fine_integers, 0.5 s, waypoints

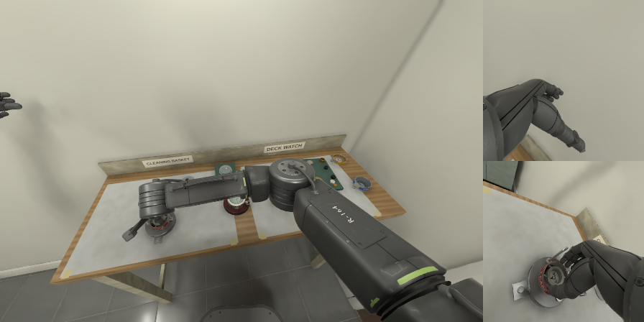R 387 258 42, 0 0 -100, 65 76 0, 44, tips 13 11 105, 17 68 106, 3 68 105, -10 68 102, -23 70 92. L 500 502 366, 79 -58 -22, -58 -81 3, 81, tips 13 10 103, 18 -89 104, 3 -90 105, -11 -90 102, -24 -88 86. Base. Camera 135 1 519, 72 -3 -69, -3 -100 0
38748,25791,4230,-10789,-29500,-39,4446,1272,1078,10478,1744,6790,10561,348,6777,10542,-1036,6840,10236,-2299,6978,9168,49980,50178,36635,20835,-6411,16440,8060,1269,1032,10331,1771,-8901,10426,335,-8950,10525,-1052,-9013,10209,-2360,-8790,8572,0,0,0

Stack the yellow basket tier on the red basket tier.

39168,25740,9264,-10790,-29500,-38,4445,1279,1087,10480,1739,6769,10560,352,6786,10539,-1033,6860,10238,-2297,7015,9165,49989,50172,36633,20835,-6423,16450,8060,1269,1032,10331,1771,-8900,10427,335,-8949,10526,-1052,-9013,10209,-2360,-8790,8572,0,0,0
